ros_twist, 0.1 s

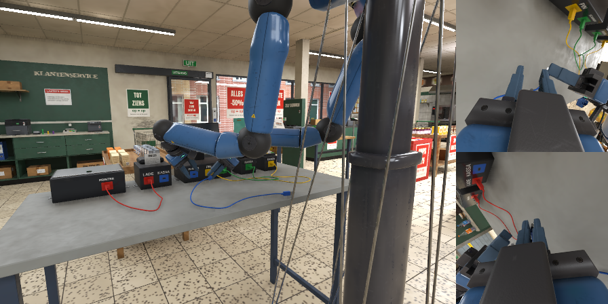R 450 225 73, 25 65 -72, -26 -67 -69, 9. L 441 317 101, 34 -53 -77, 1 -82 57, 32. Base. Camera -466 648 320, 87 -48 -15, -49 -87 -1

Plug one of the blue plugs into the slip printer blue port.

right_twist: {linear: {x: 0.062, y: 0.105, z: 0.013}, angular: {x: 0.31, y: -0.08, z: 0.58}}
right_gripper: {position: 0.000}
left_twist: {linear: {x: 0.000, y: 0.000, z: 0.000}, angular: {x: 0.00, y: 0.00, z: 0.00}}
left_gripper: {position: 0.032}
cmd_vel: {linear: {x: 0.000, y: 0.000}, angular: {z: 0.00}}
